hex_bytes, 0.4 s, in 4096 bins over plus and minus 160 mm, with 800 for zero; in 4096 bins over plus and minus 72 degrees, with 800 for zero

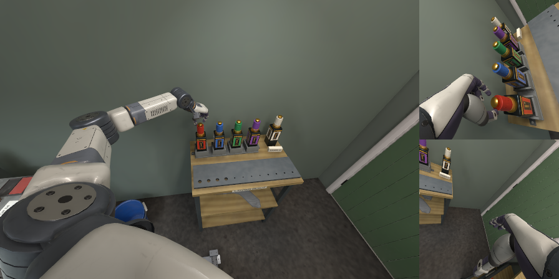R 587 373 -4, 0 100 0, 53 0 85, 96, tips 15 -12 123, 21 106 124, 4 106 125, -13 107 122, -28 104 102. L -53 503 662, -12 97 19, -82 1 -58, 22, tips 15 -21 124, 15 -73 126, 6 -43 74, -10 -41 66, -21 -39 59. Base. Head 32 44. Camera 766, 0 69 72, 100 0 0

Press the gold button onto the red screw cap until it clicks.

8008008008008008000008008008008008008008008008008008008008008008007F48027DA7F2923800C77800800800800800800800800800800800800800800800800800800800800
